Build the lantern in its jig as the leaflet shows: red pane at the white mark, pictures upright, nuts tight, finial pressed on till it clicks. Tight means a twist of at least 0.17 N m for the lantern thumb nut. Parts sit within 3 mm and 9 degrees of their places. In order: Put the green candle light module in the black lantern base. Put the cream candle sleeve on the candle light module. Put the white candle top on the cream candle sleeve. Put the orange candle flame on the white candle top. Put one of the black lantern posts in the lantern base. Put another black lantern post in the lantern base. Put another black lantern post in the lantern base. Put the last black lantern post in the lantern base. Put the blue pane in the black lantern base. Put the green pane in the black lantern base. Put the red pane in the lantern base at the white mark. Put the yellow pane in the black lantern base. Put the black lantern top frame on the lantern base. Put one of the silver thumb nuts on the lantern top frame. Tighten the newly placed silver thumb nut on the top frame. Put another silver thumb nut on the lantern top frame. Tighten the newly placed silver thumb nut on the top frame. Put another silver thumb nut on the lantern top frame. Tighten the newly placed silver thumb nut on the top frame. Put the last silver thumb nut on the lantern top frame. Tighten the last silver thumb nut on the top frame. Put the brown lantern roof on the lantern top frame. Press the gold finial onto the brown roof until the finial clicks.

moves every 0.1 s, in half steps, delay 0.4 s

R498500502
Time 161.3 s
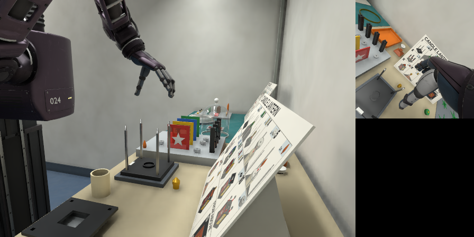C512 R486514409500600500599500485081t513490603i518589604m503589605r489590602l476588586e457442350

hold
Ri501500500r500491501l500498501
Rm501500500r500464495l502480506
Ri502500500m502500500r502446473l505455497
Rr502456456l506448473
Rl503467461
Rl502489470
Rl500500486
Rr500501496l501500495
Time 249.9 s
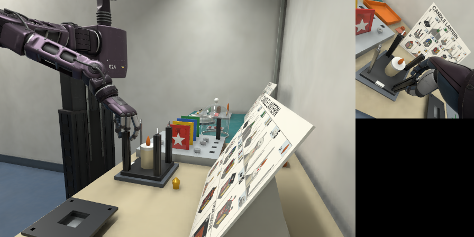C512 R465544409500600498594499465029t513519605i520560606m505560606r492535554l482534548e383472413

R572488570e587482486
R583498579e602486488
R584500584e607494494
R585500585500498500500e612496503
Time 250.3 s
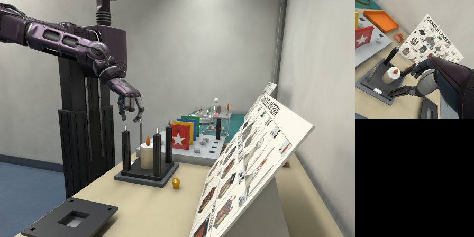C512 R469531413500600498594499465029t513519605i520560606m505560606r492534555l482533550e382469413

R584502584e610502511
R584500584e611500520
R583498582502498499500e608502529
R585498585e605500536
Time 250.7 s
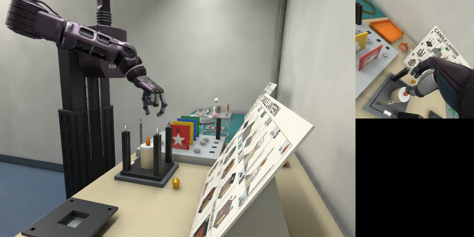C512 R485531429499600498594500466029t513519605i520560606m505560606r492534555l482533550e402466411

R582500585
R583498582499498498500
R583500582
R582500585e588508564
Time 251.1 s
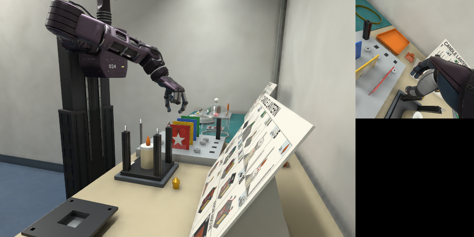C512 R503531445499600499594501467029t513519605i520560606m505560606r492534555l482533550e425466415

R583498586502498499500e587506574
R582498585e577504576
R584502584e575512585
R583508582499498498500e568518592
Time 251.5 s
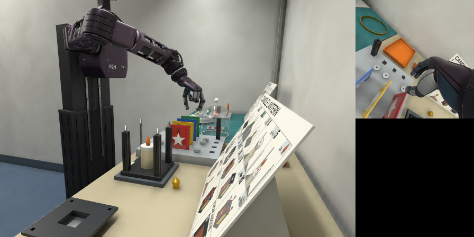C512 R520531461499600499595501468029t513519605i520560606m505560606r492534555l482533550e445468425

R577528576
R566554567501498497500e542558585
R546574548e525584570
R526582526e506590549
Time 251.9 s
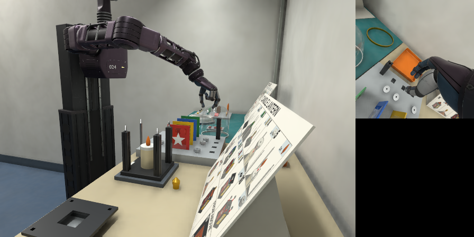C512 R537532478499600500595501469029t513519605i520560606m505560606r492534555l482533550e462469441

R510570508e494574528
R500544500e491550511
R497520499
hold
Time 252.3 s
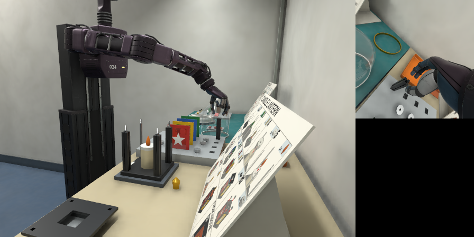C512 R549543490499600500595501470029t513519605i520560606m505560606r492534555l482533550e471480458

R499502498
hold
hold
hold
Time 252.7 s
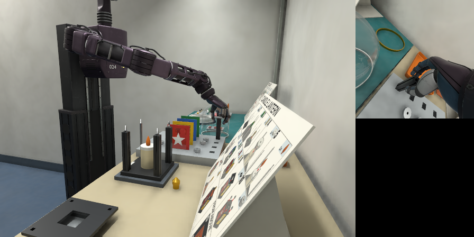C512 R549551491500600500595500470029t513519605i520560606m505560606r492534555l482533550e470491463

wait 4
Rt500506500i500494500m500494500
hold
Ri500493500m500494500
Rt500505500i500493500m500494500
Rt500505500i500493500m500494500
